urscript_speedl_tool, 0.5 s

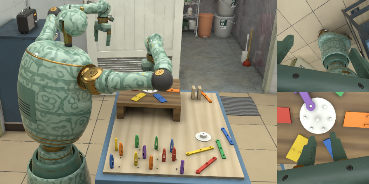R 77 705 1528, 0 100 1, 98 0 21, 28. L -223 647 2007, -8 99 -7, 68 0 -74, 110. Base. Camera 864, 0 44 90, 100 -1 0

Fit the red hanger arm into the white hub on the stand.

speedl(in_tool([-0.270, 0.062, 0.042, 0.00, 0.00, 0.54]), a=5) # right
rq_move(191) # right
speedl(in_tool([0.000, 0.000, 0.000, 0.00, 0.00, 0.00]), a=5) # left
rq_move(0) # left
set_base([0.000, 0.000, 0.000])
